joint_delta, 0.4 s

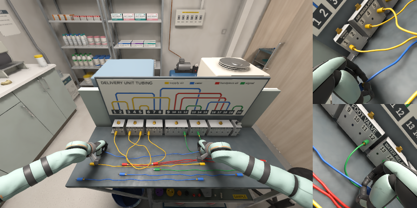R joints 22 56 -48 114 39 -72 82, 420 -241 25, 1 0 -100, 100 3 1, 0, tips 14 31 90, 16 45 92, 6 37 56. L joints 17 62 -43 110 45 -55 58, 419 291 20, 0 0 -100, -98 20 0, 0, tips 15 -31 90, 16 -44 91, 5 -36 56. Torso joints 360. Base. Head 0 38. Camera 93 1 641, 77 0 -64, 0 -100 0

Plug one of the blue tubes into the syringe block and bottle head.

R601572487463666618270501t501505498i501494497m500501497 L626508474478655477386500t500495497i501505497m500499497 B500500500 E500499
